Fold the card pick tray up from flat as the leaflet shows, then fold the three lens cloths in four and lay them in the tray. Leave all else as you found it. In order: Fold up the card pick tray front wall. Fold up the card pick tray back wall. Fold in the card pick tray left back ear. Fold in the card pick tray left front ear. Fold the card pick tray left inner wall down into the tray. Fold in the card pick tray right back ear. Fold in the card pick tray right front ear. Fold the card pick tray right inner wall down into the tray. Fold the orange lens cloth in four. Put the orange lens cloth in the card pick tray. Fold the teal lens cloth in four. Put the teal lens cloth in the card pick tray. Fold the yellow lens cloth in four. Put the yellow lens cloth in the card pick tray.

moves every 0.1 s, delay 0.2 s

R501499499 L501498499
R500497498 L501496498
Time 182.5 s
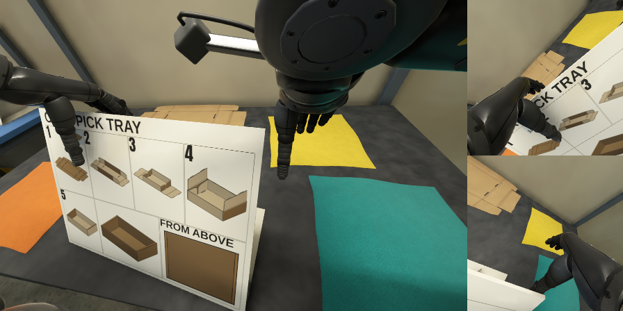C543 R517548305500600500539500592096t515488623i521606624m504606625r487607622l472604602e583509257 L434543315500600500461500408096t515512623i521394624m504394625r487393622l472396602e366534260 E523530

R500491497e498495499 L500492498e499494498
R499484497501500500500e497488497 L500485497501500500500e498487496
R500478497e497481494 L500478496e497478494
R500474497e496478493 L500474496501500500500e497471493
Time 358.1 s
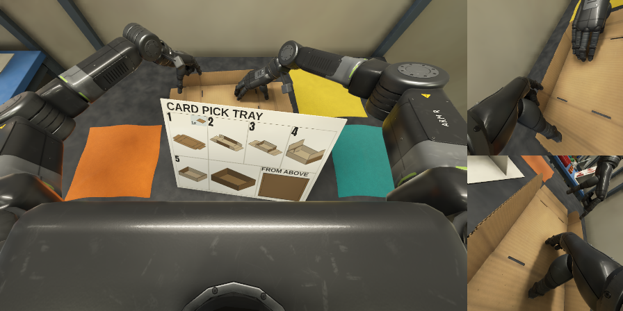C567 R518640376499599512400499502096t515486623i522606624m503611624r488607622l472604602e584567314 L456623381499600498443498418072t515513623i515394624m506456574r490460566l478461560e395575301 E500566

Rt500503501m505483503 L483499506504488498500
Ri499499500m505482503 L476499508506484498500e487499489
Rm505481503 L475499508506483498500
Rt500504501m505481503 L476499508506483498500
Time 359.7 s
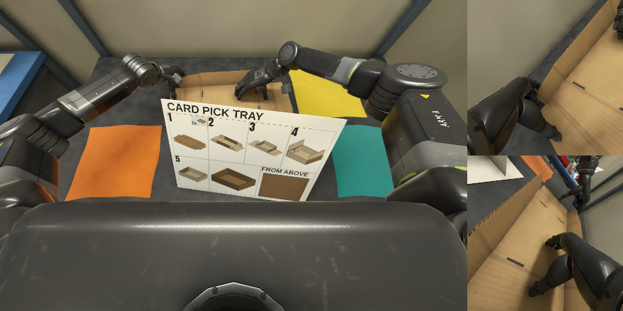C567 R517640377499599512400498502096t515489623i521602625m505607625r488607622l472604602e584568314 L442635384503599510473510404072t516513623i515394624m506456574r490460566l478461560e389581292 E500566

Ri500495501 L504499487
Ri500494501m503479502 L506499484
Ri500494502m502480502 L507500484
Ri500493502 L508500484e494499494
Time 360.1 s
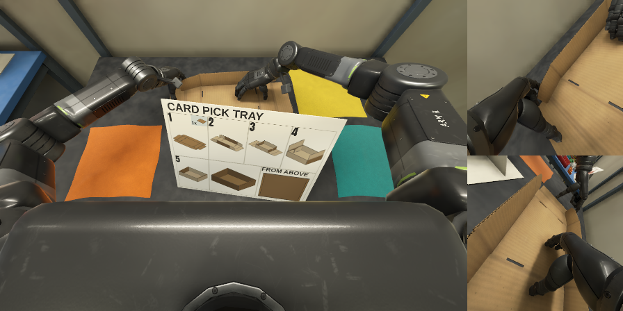C567 R517640377498599512400498502096t515490623i520600625m506605625r488607622l472604602e584568314 L443635380503599510474510404072t516513623i515394623m506456574r490460566l478461560e387581290 E500566

Rt501502500 L510499486i500501500
Rt501501500m501482502 L511499487
Ri501494501m501483502 L512500488i500501500
Rm501484502 L513500490
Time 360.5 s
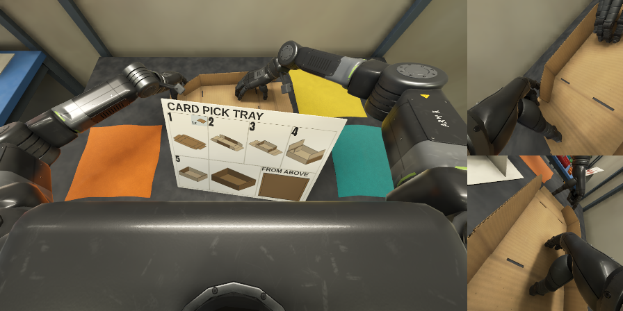C567 R517640376498599512400498501095t515491623i520599626m506603625r488607622l472604602e584568314 L446635374502599510474510404072t516513623i515394623m506456574r490460566l478461560e385581288 E500566

Ri502494501m501485502 L515500491i500502501
Rm501486502 L515500493i500504501
L516500494i501505501
Rm500487503 L516500496i501505501
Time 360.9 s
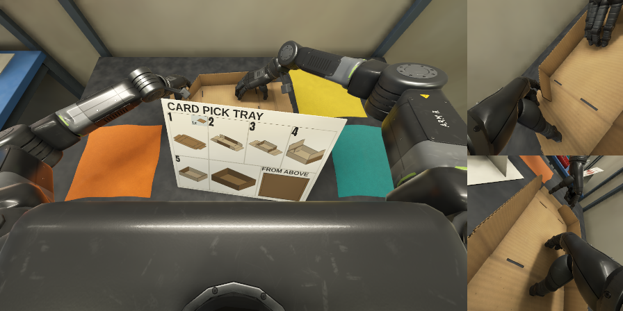C567 R517640376498599512400498501095t515491623i520599626m506603625r488607622l472604602e584568314 L450635370502599510474510404072t516513623i515395624m506456574r490460566l478461560e386583287 E500566

Rt502501500i502493502m500488503 L516500497i501504501
L516500499i501504502
Rm500489502 L516500500i501505502
Rt502501500i502493501m500489502 L515500502i500505501
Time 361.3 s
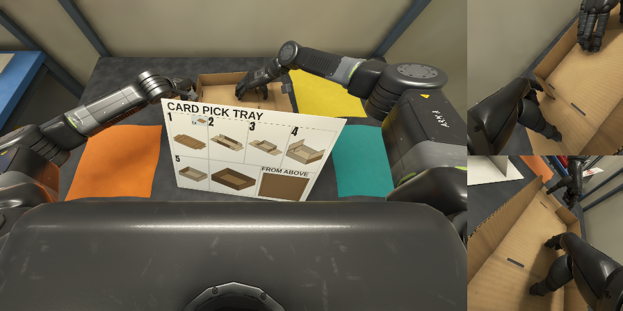C567 R517640376498599512400498501095t515491623i520599626m505604626r488607622l472604602e584568314 L456635368502599510474510404069t516512623i515401625m506456574r490460566l478461560e388585288 E500566

L514500504
Ri502494501m500490502 L514500505i500501500
R506516497 L513500506
Rm500491502 L513500508
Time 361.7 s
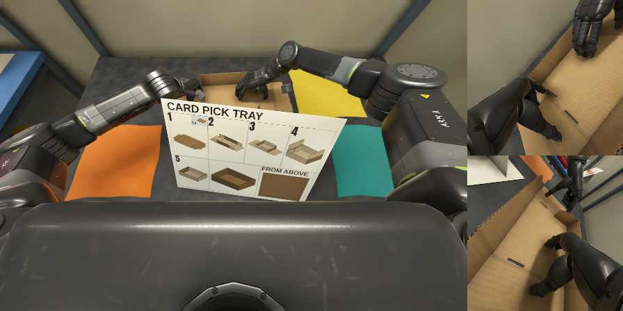C567 R517640376498599512400498501095t515491623i520599626m505604626r488607622l472604602e584568314 L461635369503599510474510404066t516512623i515406626m506456574r490460566l478461560e392586291 E500566

L511500508
Ri503493502m499492502 L508500506
Li501499500
Rm499493502
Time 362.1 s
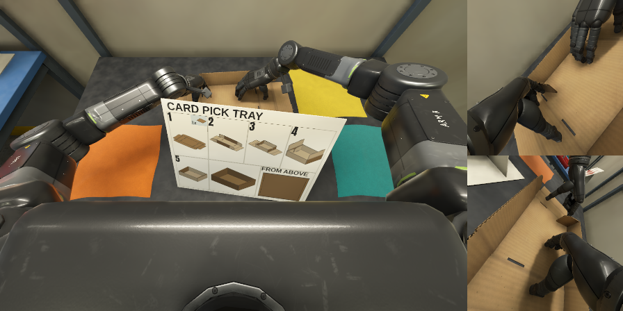C567 R517640376498599512400498501095t516492623i520599626m505604626r488607622l472604602e584568314 L465635372502599510474510404066t516512623i515406626m506456574r490460566l478461560e395588294 E500566

hold
Rm499494502 Li500499500
Ri502494501
Ri502495501 Li500498500
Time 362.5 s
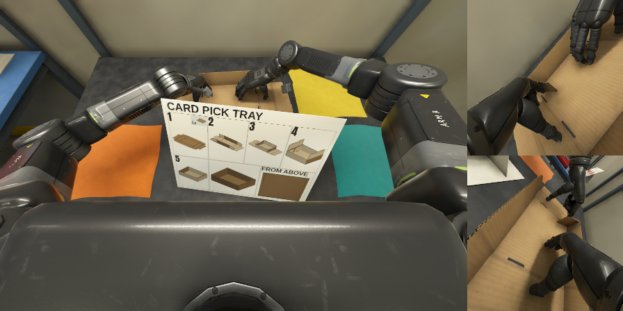C567 R517640376498599512400498501095t516492623i521599626m505604626r488607622l472604602e584567314 L466635372502599510474510404066t516512623i516405626m506456574r490460566l478461560e396588294 E500566

Rm498495502
Ri502495501m498495501
Li500498499
Ri502495501m499496501
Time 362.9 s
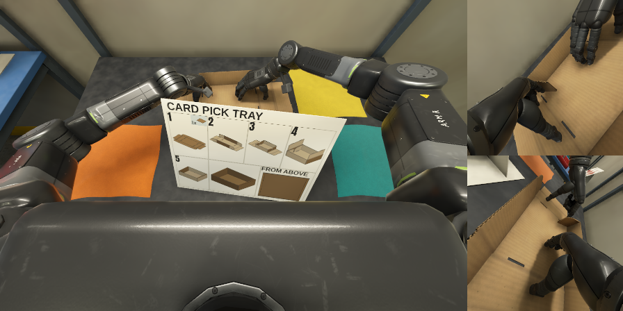C567 R517640376498599512400498501095t516492623i521599626m504605626r488607622l472604602e584567314 L466635372502599510474510404067t516512623i516404626m506456574r490460566l478461560e396588294 E500566

R505516497i502495501 Li500497499
hold
Rt502499500
Rm499496501 Li500499500
Ri502494501
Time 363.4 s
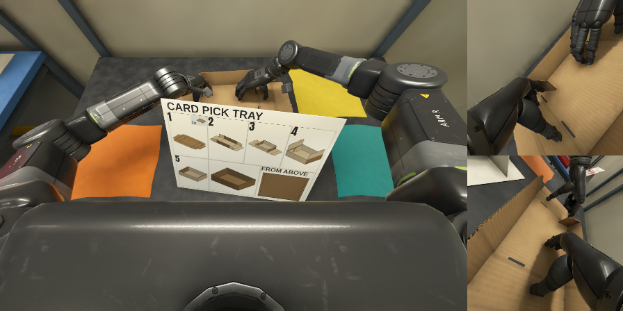C567 R518640376499599511400499501095t515493623i521600626m504605625r488607622l472604602e584567314 L466635372502599510473510404068t516512623i515402625m506456574r490460566l478461560e396588294 E500566

R505515497m498497501 Li501500500
Ri502493501 Li500501500
Ri502491502 Li500501500
Ri502490502
Ri502489503
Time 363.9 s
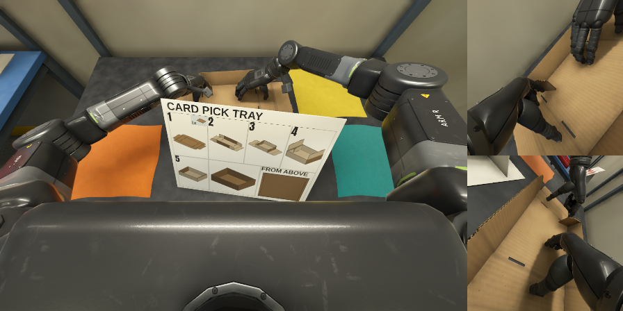C567 R518640376499599511400499501096t516492623i521600625m504606625r488607622l472604602e584567314 L465635372502599510474510404068t516512623i516403626m506456574r490460566l478461560e396588294 E500566

Ri502490502m499497501
Ri502491502
Rm499498501
hold
Ri503491502
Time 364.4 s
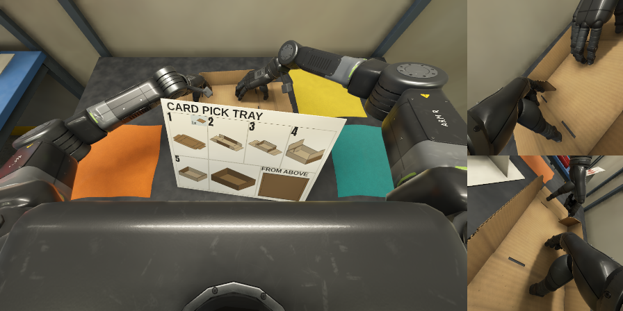C567 R518640376499599511400499501096t516492623i521600626m504606625r488607622l472604602e584567314 L465635372502599510474510404068t516512623i515403626m506456574r490460566l478461560e396588294 E500566

hold
L501500502i500501500
L502500504
R504515497 L504500507500499500500
Rm499498501 L505501508
L505501507
Rm499499501 L504500506i501500500
